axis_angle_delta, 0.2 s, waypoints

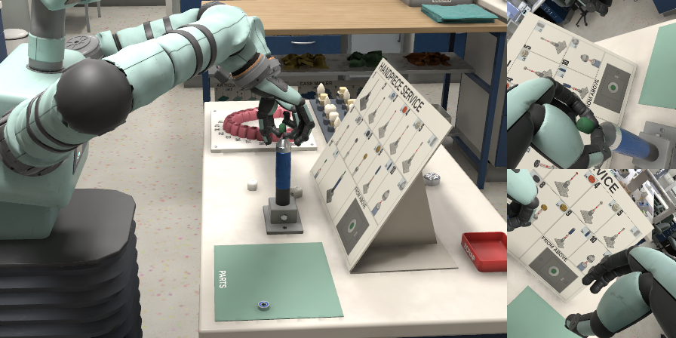R 481 -214 225, 0 0 -100, 100 0 0, 36, tips 13 15 105, 20 64 105, 5 64 105. L 498 -82 172, 0 0 -100, -82 57 0, 0, tips 15 -28 91, 16 -43 91, 5 -39 53. Base. Camera 367 -1280 642, 6 91 -40, 100 -6 0

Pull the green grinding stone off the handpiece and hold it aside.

right position: 0.0 0.0 0.0; thumb: 0.0 0.0 0.0; index: 0.0 0.0 -0.1; middle: 0.0 0.0 0.0
left position: 0.0 0.0 0.0; gripper: 1.5; thumb: -0.1 1.2 0.0; index: -0.2 -1.7 0.0; middle: 0.0 0.1 0.4
base: 0.0 0.0 0.0
